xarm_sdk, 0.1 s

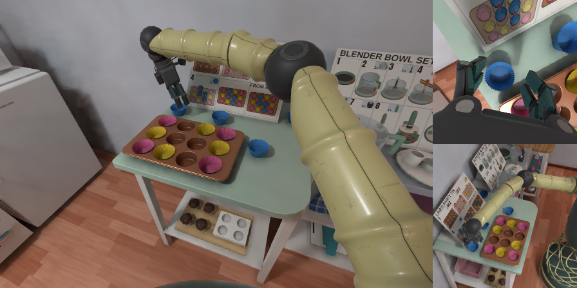R 831 283 874, 14 -21 -97, -82 -57 0, 80. Head 9 41. Camera 133 14 1265, 74 12 -66, 16 -99 0
arm.set_servo_cartesian([830.8, 282.9, 874.0, 179.8, -14.8, -55.1])
arm.set_gripper_position(604)
head.move(9.3, 41.3)

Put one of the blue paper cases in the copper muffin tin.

arm.set_servo_cartesian([838.4, 282.2, 870.0, 180.3, -15.1, -55.1])
